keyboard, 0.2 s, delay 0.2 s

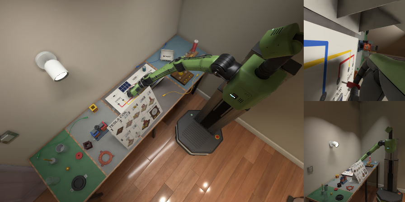R -197 1177 654, -81 53 26, -31 0 -95, 0, tips 18 35 105, 19 56 107, 7 45 62, -10 43 56. Base. Camera 1238, 1 90 44, 100 -1 0

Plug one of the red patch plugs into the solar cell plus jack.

> a3 f4 e1 x1
